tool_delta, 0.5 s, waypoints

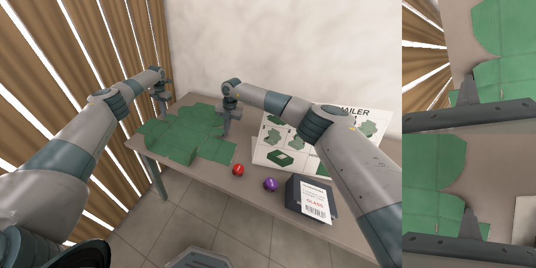R 140 502 558, 4 100 -1, 90 -4 -44, 0. L -243 502 741, -3 100 1, 90 3 -43, 0. Base. Head 13 42. Camera 527, 0 67 74, 100 0 0

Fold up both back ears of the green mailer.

R499502508500500500501 L500500508500500500500 B500500500
